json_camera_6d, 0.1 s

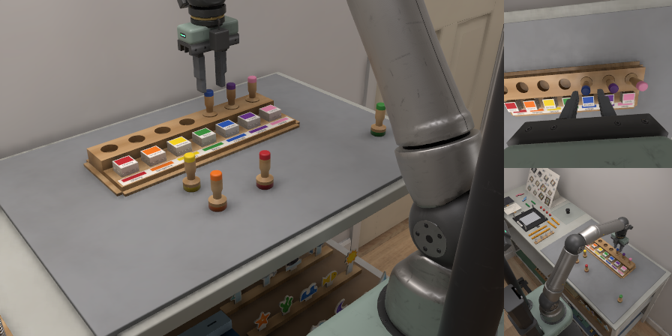R -81 -168 1066, 1 86 51, 77 -33 54, 35. Camera 1371, -1 -86 -51
{"arm": {"position": [-0.081, -0.168, 1.066], "rotation": [-0.636, -0.389, 0.667, 0.772, -0.332, 0.542], "gripper": 0.035}}

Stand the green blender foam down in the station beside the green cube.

{"arm": {"position": [-0.044, -0.180, 1.055], "rotation": [-0.634, -0.388, 0.669, 0.773, -0.331, 0.541], "gripper": 0.040}}
